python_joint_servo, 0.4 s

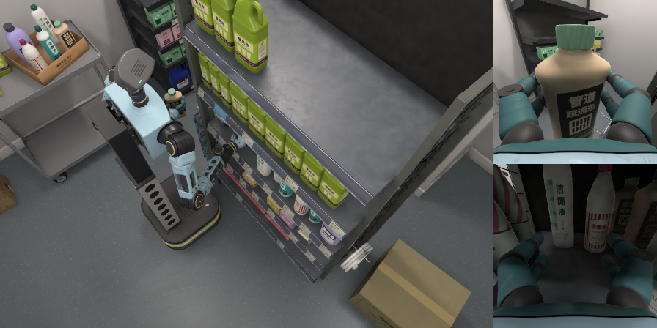R joints -24 27 -21 112 80 22 27, 477 -190 95, 99 13 -1, 13 -99 0, 87, tips 18 -52 131, 19 52 131, -19 52 131, -19 -52 131. L joints -41 10 -46 119 67 90 7, 264 198 135, 72 70 0, 70 -72 0, 79, tips 19 48 131, 19 -47 131, -19 -47 131, -19 47 131. Torso joints 730. Base. Camera -176 -1018 1655, 28 39 -88, 77 -63 -3
right.servo_j([-0.412, 0.468, -0.360, 1.952, 1.396, 0.390, 0.464])
right.gripper.move(0.087)
right.move_thumb(0.018, -0.052, 0.131)
right.move_index(0.019, 0.052, 0.131)
right.move_middle(-0.019, 0.052, 0.131)
right.move_ring(-0.019, -0.052, 0.131)
left.servo_j([-0.722, 0.177, -0.804, 2.076, 1.172, 1.564, 0.127])
left.gripper.move(0.079)
left.move_thumb(0.019, 0.048, 0.131)
left.move_index(0.019, -0.047, 0.131)
left.move_middle(-0.019, -0.047, 0.131)
left.move_ring(-0.019, 0.047, 0.131)
torso.move(0.730)
base.move(0.000, 0.000, 0.000)

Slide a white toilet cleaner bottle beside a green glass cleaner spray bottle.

right.servo_j([-0.787, 0.675, -0.267, 2.110, 1.252, 0.674, 0.703])
right.gripper.move(0.089)
right.move_thumb(0.018, -0.053, 0.132)
right.move_index(0.019, 0.053, 0.131)
left.servo_j([-0.724, 0.177, -0.806, 2.080, 1.172, 1.563, 0.125])
left.gripper.move(0.064)
left.move_thumb(0.019, 0.020, 0.128)
left.move_index(0.019, -0.008, 0.126)
left.move_middle(-0.019, -0.009, 0.125)
left.move_ring(-0.019, 0.009, 0.125)
